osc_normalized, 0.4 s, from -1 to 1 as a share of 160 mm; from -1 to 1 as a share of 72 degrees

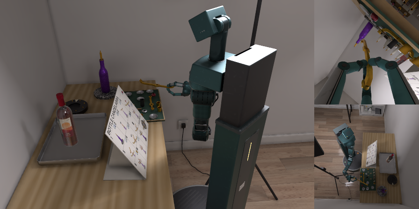R 517 -242 116, 81 58 9, -57 81 -15, 3, tips 0 -7 150, 12 7 151, -8 5 149. Base. Camera -511 856 901, 61 -59 -52, -70 -71 -2

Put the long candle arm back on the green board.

[0.001, 0.000, -0.241, 0.000, 0.000, 0.000, 0.73, 0.000, 0.000, 0.000, 0.000, 0.000, 0.000, 0.000, 0.000, 0.000, 0.000, 0.000, 0.000]
